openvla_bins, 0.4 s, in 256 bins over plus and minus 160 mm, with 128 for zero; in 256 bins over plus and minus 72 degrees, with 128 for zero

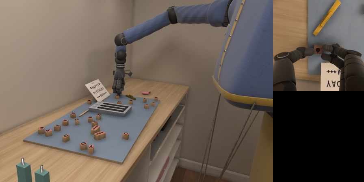R -120 12 1453, -6 96 27, -27 25 -93, 19, tips 0 -23 158, 15 19 160, -15 19 160. Base. Camera 455, 5 -96 -28

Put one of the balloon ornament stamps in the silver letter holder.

126 98 106 128 116 125 7 128 129 127 128 127 128 128 127 128 128 128 128
